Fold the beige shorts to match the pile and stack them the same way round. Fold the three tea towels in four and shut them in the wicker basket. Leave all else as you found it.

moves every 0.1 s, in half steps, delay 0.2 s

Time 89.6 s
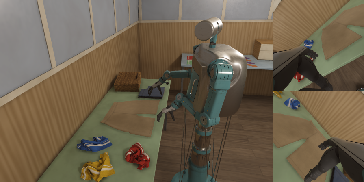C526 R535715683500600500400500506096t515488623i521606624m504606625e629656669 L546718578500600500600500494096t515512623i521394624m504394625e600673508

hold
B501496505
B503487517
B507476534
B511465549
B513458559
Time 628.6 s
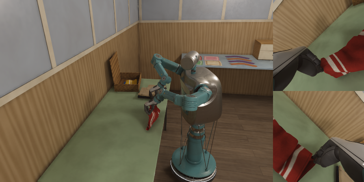C526 R527715661495600502402495521000t512538624i522547625m504550625e540642721 L513715598495600501598505479000t514461624i522452625m505457622e574655529

R474528506 L474528506501500497500
R472528507 L474528506e479508517
R472528507499500498500 L474528506e481504516
R472528507 L472526507
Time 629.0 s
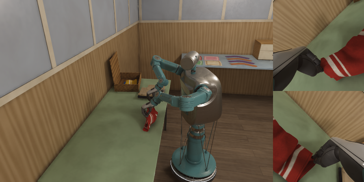C526 R521722662496600501402496521000t512538624i522547625m504550625e539646723 L508722600497600501598503479000t514461624i522452625m505457622e569658532

R473526509 L472526507
R472526507 L472528507
R472526507 L472526507500500500500
R472526507 L472526507499500498500
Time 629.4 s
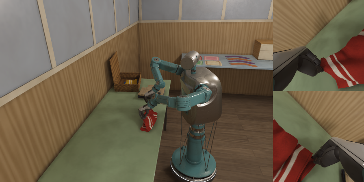C526 R515728663497600501402497521000t512538624i522548625m504550625e538651724 L502727601497600501598503479000t514461624i522452625m505457622e565659536

R473526509499500498500 L472526507
R472526507 L472526507
R472526507 L472526507
R472526507 L472526507500500500500
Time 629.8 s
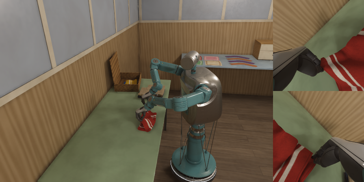C526 R509733665498600501402498521000t512538624i522548625m504550625e537655726 L496733603498600500598502479000t514461624i522452625m505457622e560662540

R472526507e497510499 L472526507
R472526507 L472524507
R472524507 L472526507500500500500
R472526507499500498500 L470526508
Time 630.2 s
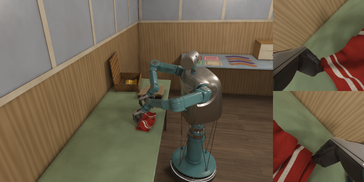C526 R503739666499600501402498521000t512538624i522548625m504550625e536658726 L490739604499600500598501479000t514461624i522452625m505457622e556666544

R470526508 L470526508e482510527
R470526508 L472524507499500498500
R470524508500500500500 L472524507
R472524507 L472526507
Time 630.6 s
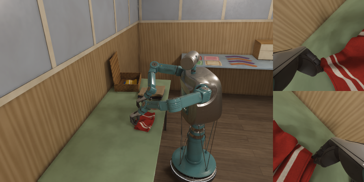C526 R497745668499600500402499521000t512539624i522548625m504550625e535662726 L484745606499600500598501479000t514461624i522452625m505457622e553669549

R474524506 L472524507
R478520506 L476520505
R483514506 L484514503
R490508503 L492506502
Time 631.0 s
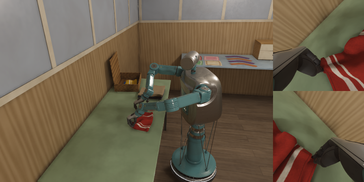C526 R491750669500600501402500521000t512539624i522548625m504550625e535666725 L478750607500600500598500479000t514461624i522452625m505457622e549672554

hold
hold
hold
R502502499 L500504500
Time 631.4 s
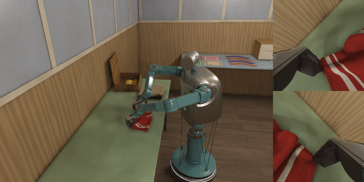C526 R489752670500600500402499521000t512539624i522548625m504550625e535668725 L476752607500600500598500479000t514461624i522452625m505457622e548674556

R502504499 L502508499
R502508499e500498496 L503510501
R503510501 L502510499
R504510498 L502510499
R504508498499500498500 L502508499
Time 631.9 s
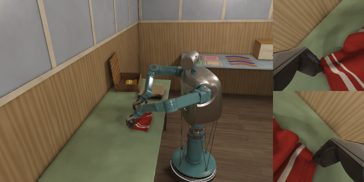C526 R489753670500600501402499521000t512539624i522548625m504550625e535668724 L476753607500600500598500479000t514461624i522452625m505457622e548675557

L502504499
hold
hold
hold
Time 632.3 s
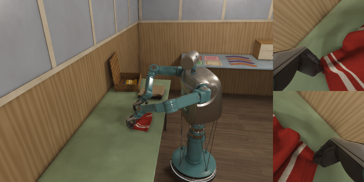C526 R490754669500600500402500521000t512539624i522548625m504550625e534669724 L476754607500600500598500479000t514461624i522452625m505457622e548676557

L500502500
R500502500
R500504500 L500502500
R500504500 L500504500
R500504500
R500504500
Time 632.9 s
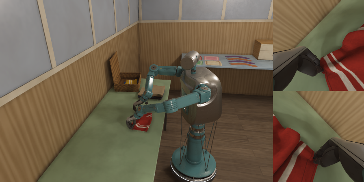C526 R490755669500600500402500521000t512539624i522548625m504550625e534669724 L476755607500600500598500479000t514461624i522452625m505457622e548676557

R500506500
hold
R500504500 L500504500
hold
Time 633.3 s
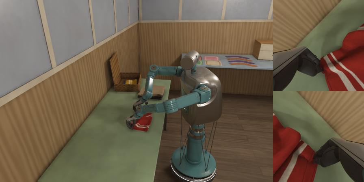C526 R490756669500600500402500521000t512539624i522548625m504550625e534670724 L476755607500600500598500479000t514461624i522452625m505457622e548676557

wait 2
Lt506464481
R498502501t507533484i497481490m501490494 Lt505470485i496520489m500503498
R496502500t504511495i499501499m500504499 L497504499t503490495i499501497m499487502
R494502501t503488500i500520501m500520501 L496504500t502513500i499481501m499475503
R494502501t503480500i500524501m500517500 L494504501t502521501i500476501m500472503
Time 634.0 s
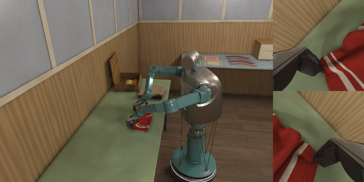C526 R490756670500600500402500521000t512539624i522548625m504551625e534670724 L476755607500600500598500479000t514460624i522451625m504457622e548676557

R494504501t504476501i499524500m501518499 L492500502t502526502i499474500m501478502
R494502501t501482500i499521498m500511499 L493498503t500515501i499486499
R492502502t501488500i499515498m500506500 L493500503t500505500i499496499
R493502503t500493500i500504500 L492500502i500501500m500499500
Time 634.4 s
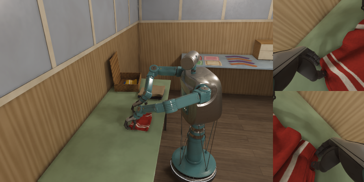C526 R488756670500600500402500521034t516522624i521571625m504571625e534670724 L475755607500600500598500479037t515479624i521427626m504428625e548676558

R494502501501500502500i501497501 L492500502t500499500
R494502501t500498500i501494502 L492500502
R492502502t500501500 L492500502
R492502502t500503500 L492502502
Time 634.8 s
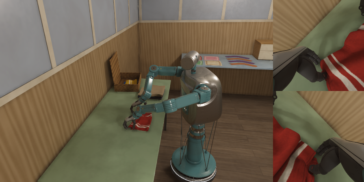C526 R487756670500600500402500521048t516513624i521578625m504575625e534670724 L473755608500600500598500479041t515481624i521425625m504425625e547677559

R493502503t500504501i500499500 L494504501
R495502503t500505501 L495504503
Rt500506501 L496504502
hold
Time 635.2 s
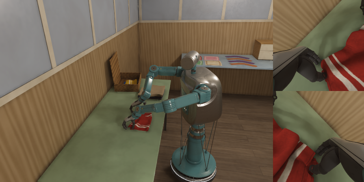C526 R485756670500600500402500521046t516514624i521575626m504575625e534671723 L472756608500600500598500479041t515481624i521426625m504425625e547677560

Rt500506500
hold
Rt500505499
Lt500499500
hold
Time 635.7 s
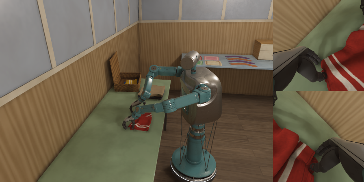C526 R485756670500600500402500521040t515519625i521574626m504575625e534671723 L472756608500600500598500479041t515481624i521426625m504425625e547678561

hold
Rt499500500
R498500501 L500498500
R498492501t499499500 L499492498
R499482503 L497482499
R499470503499500503500t500498500 L497470499
R497464504501500506500 L497462499502500504500
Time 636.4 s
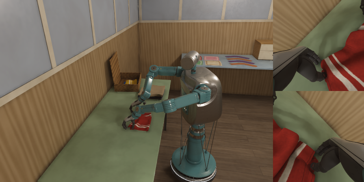C526 R485755671500600501402500521038t515521624i521574626m504575625e534670724 L472755608500600500598500479040t515481624i521426625m504425625e547677560

R494462501503500510500 L494462501503500510500
R488464499502500514500 L489464505502500514500
R482470495503500516500 L486468511503500516500
R477476493503500516500e497488484 L482476518503500516500
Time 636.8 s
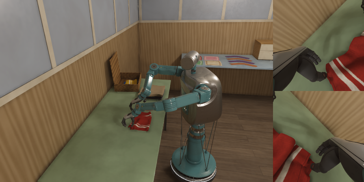C526 R484748671495600501402495521040t515520624i521574626m504575625e535667726 L471748608497600501598503479040t515480624i521426625m504425625e548674558

R471486490504500518500 L479488521504500518500
R470494488504500518500 L477494522504500518500
R474496488502500514500 L480496518504500513500
R483498493503500510500 L486498513503500510500
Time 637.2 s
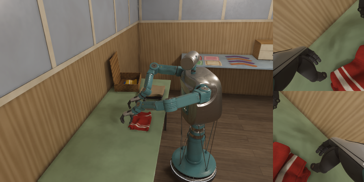C526 R479743670483599503404483521040t515520624i521574626m504575625e534665723 L466743611484599503597516479040t515480624i521426625m504425625e548674558

R491500495
R497500499
hold
hold
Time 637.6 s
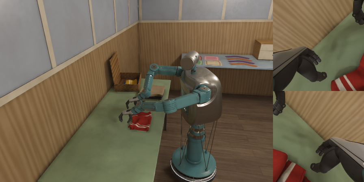C526 R475743668476597505405475520040t515520624i521574626m504575625e534666720 L463742614477597505595524480040t515480624i521426625m504425625e547677559

hold
hold
hold
L499502498
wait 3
R500504500 L502504499e499494503
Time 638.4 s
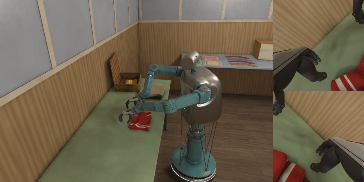C526 R475742668476597505405475520040t515520624i521574626m504575625e534666720 L463742614477597505595524480040t515480624i521426625m504425625e547677559

R499510498 L504508500
R501514497 L506512499
R502518495 L510518497
R502520495 L510520497
